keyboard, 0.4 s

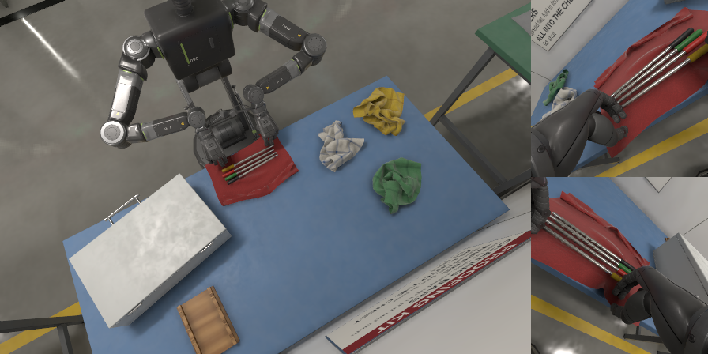R -263 1154 562, 0 100 -1, 47 -1 -88, 14, tips 15 32 124, 24 62 126, 7 61 125, -10 40 66, -21 39 59. L -71 1154 649, 0 100 0, -48 0 88, 12, tips 15 -34 124, 24 -61 125, 6 -61 125, -10 -40 65, -21 -39 59. Base. Camera 2019, -6 92 38, 100 6 0

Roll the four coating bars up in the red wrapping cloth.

R> a1 w2 x1 L> a1 x4 thumb 0 3 0 ring 0 1 -3 little 0 -1 -3
